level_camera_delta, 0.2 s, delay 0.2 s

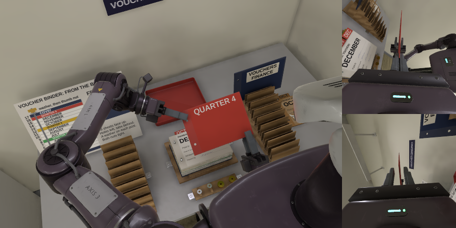R 178 794 460, -27 -58 77, -19 82 54, 25. L -24 725 495, 93 33 -17, 19 -82 -54, 1. Base. Camera 1034, -7 82 57, 100 9 0

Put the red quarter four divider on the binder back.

R500499501500500500475 L500500500500500500499 B500500500
